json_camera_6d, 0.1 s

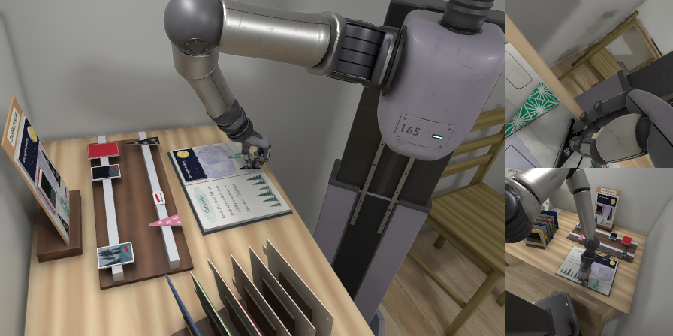R 1 -13 999, -11 79 61, 91 -17 38, 5, tips 12 31 105, 20 48 105, 5 48 105, -8 34 55. Base. Camera 623, 11 -79 -61
{"arm": {"position": [0.001, -0.013, 0.999], "rotation": [-0.400, -0.593, 0.699, 0.910, -0.166, 0.379], "gripper": 0.005, "thumb": [0.012, 0.031, 0.105], "index": [0.020, 0.048, 0.105], "middle": [0.005, 0.048, 0.105], "ring": [-0.008, 0.034, 0.055]}, "base": [0.000, 0.000, 0.000]}

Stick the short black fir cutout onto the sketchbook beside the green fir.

{"arm": {"position": [0.001, -0.013, 0.999], "rotation": [-0.401, -0.592, 0.699, 0.910, -0.167, 0.380], "gripper": 0.004, "thumb": [0.013, 0.032, 0.104], "index": [0.020, 0.048, 0.105], "middle": [0.005, 0.048, 0.105], "ring": [-0.008, 0.034, 0.055]}, "base": [0.000, 0.000, 0.000]}
